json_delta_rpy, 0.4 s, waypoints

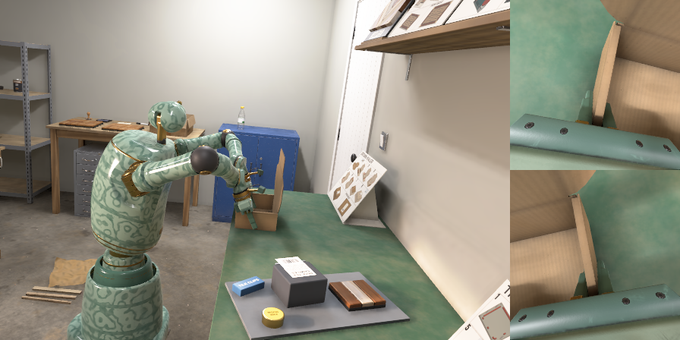R 562 -136 19, 45 -1 -89, 3 -100 2, 10. L 556 109 18, 44 1 -90, 2 -100 0, 10. Base. Camera 517 -1663 632, 2 97 -24, 100 1 10

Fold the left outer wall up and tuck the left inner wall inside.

{"right": {"position": {"x": 16.7, "y": -19.5, "z": 0.1}, "rotation": {"roll": -0.2, "pitch": 0.0, "yaw": -0.5}, "grip": 0.00}, "left": {"position": {"x": 19.7, "y": -19.8, "z": -0.5}, "rotation": {"roll": -0.2, "pitch": -0.4, "yaw": 0.0}, "grip": 0.00}}
